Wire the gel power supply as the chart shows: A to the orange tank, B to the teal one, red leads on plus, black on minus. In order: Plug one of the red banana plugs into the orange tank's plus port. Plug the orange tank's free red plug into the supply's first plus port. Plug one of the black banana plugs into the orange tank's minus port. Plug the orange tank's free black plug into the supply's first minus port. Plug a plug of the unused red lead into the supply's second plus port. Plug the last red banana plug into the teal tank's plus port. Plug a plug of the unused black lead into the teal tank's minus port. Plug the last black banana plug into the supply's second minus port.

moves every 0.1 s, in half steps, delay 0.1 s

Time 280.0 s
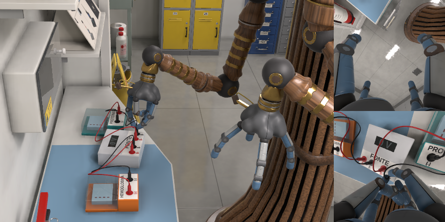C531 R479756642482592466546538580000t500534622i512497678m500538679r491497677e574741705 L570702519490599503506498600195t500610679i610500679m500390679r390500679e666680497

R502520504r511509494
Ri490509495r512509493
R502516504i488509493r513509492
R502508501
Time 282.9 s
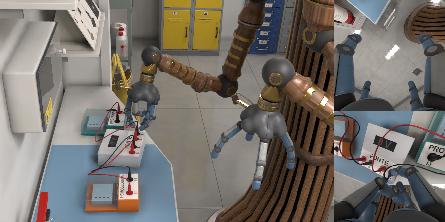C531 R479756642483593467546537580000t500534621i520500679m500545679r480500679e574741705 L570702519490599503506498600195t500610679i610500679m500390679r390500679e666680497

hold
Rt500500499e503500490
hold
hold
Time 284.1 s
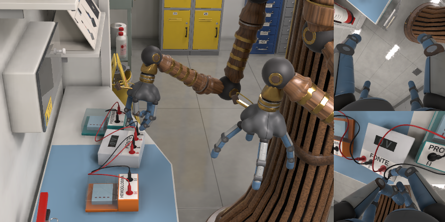C531 R479756642483593467546537580000t500534622i520500679m500545679r480500679e576741700 L570702519490599503506498600195t500610679i610500679m500390679r390500679e666680496

hold
Re502500491
Rt500500501
hold
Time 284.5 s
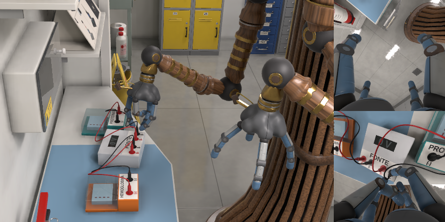C531 R479756642483593467546537580000t500534621i520500679m500545679r480500679e576741698 L570702519490599503506498600195t500610679i610500679m500390679r390500679e666680496

Re503498490
hold
hold
Rt500500499e501500488
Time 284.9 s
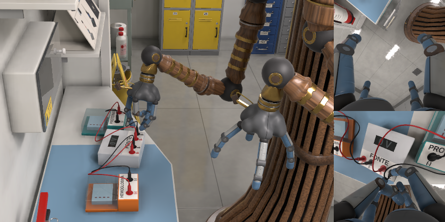C531 R479756641483593467546537580000t500534622i520500679m500545679r480500679e577741697 L570702519490599503506498600195t500610679i610500679m500390679r390500679e666680497

Rt500500498
R502498501t500500499
Re501500488
Rt500500501
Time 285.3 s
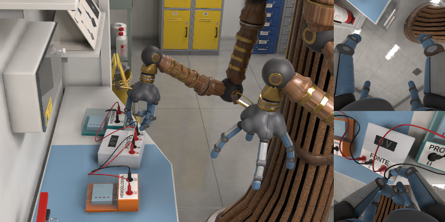C531 R479756642483593467546537580000t500534620i520500679m500545679r480500679e578741695 L570702519490599503506498600195t500610679i610500679m500390679r390500679e666680497

Rt500500501e502500487
Rt500500501
Re502498487
hold
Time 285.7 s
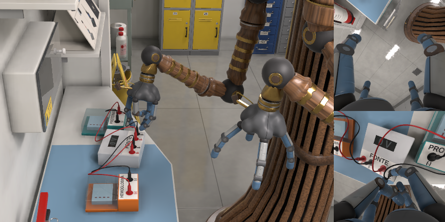C531 R479756641483593467546537580000t500534621i520500679m500545679r480500679e578741693 L570702519490599503506498600195t500610679i610500679m500390679r390500679e666680496

Rt500500499e503498485
hold
Re503498485
hold
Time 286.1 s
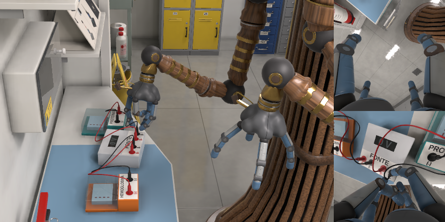C531 R479756642483593467546537580000t500534621i520500679m500545679r480500679e579741690 L570702519490599503506498600195t500610679i610500679m500390679r390500679e666680497

Rt500500501e504498481
hold
Re504498478
Re506498475
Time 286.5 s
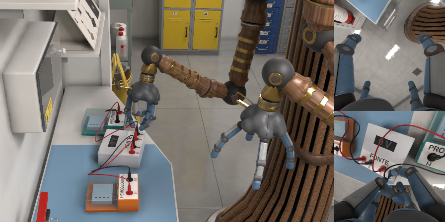C531 R479756641483593466546538580000t500534621i520500679m500545679r480500679e580741689 L570702519490599503506498600195t500610679i610500679m500390679r390500679e666680497

Re506496475
Rt500500499e506496475
Re506494472
R500498503e506494468
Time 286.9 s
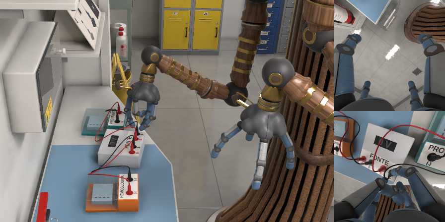C531 R479756642483593466546538580000t500534621i520500679m500545679r480500679e582740683 L570702519490599503506498600195t500610679i610500679m500390679r390500679e666680496

Re508494466
R500500503502500501500t500500501e507492463
Re508490459
Re508488456
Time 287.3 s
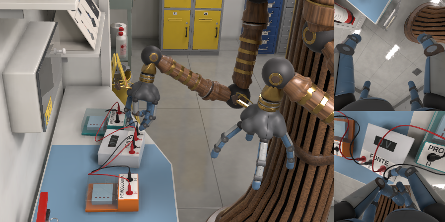C531 R479756642483593467546538580000t500534621i520500679m500545679r480500679e583739678 L570702519490599503506498600195t500610679i610500679m500390679r390500679e666680496

Re509486454
Re508484452
R503496502t500500499e508482449
R507480508e500486460
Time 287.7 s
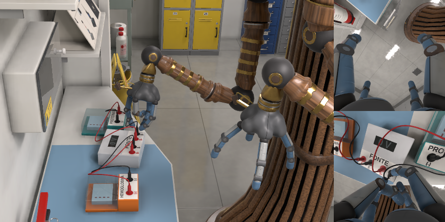C531 R479756642483593467546538580000t500534622i520500679m500545679r480500679e585736668 L570702519490599503506498600195t500610679i610500679m500390679r390500679e666680496

R508462513e490490473
R507462518e487492483
R505474514t500500501e490494490
R503480510e493488475
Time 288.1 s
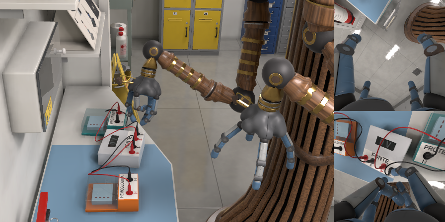C531 R481750644482593467546537581000t500534621i520500679m500545679r480500679e584734662 L570702519490599503506498600195t500610679i610500679m500390679r390500679e666680496

R498478509499500502500e499464427
R504480508500500500500e504440389
R512486507e503444405
R511486508t500500499e499466444
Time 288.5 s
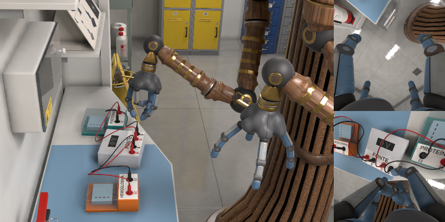C531 R480746645482592466546538580000t500534622i520500679m500545679r480500679e584727649 L569702519490599503506498600195t500610679i610500679m500390679r390500679e666680497

R506482512e492478467
R505482514e490470463
R505482511e491462454
R508472516t500500501e487444436
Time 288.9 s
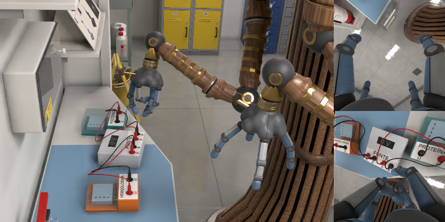C531 R482742647482593466546538580000t500534621i520500679m500545679r480500679e583718636 L570702519490599503506498600195t500610679i610500679m500390679r390500679e666680496

R512458524e477420416
R518450530e469406413
R520444537e462398420
R523436547e452390427
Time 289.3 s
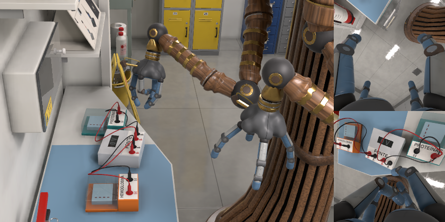C531 R484735651482592466546538580000t500534622i520500679m500545679r480500679e579705622 L570702518490599503506498600195t500610679i610500679m500390679r390500679e666680496

R527434552t500500499e448390439
R525442551e450402456
R522452544e457418471
R517464535e465434480
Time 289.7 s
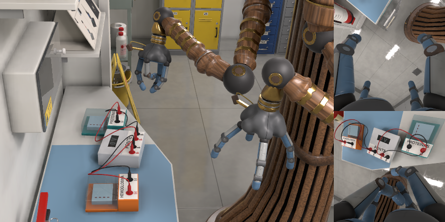C531 R489722661482592466546539580000t500534621i520500679m500545679r480500679e568682609 L570702519490599503506498600195t500610679i610500679m500390679r390500679e666680496

R511476525t500500501e475450487
R507488515e488472493
hold
hold
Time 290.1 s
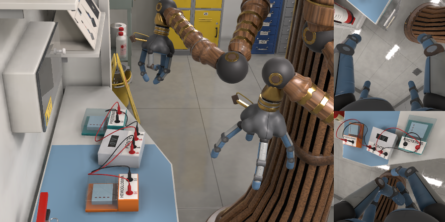C531 R492716666482593466546538580000t500535622i520500679m500545679r480500679e562671606 L570702519490599503506498600195t500610679i610500679m500390679r390500679e666680496

hold
Rt500475536i504500500m500479500r496500500
Rt500438556i510500500m500484500r490500500
Rt500439546i515500500m500494499r485500500
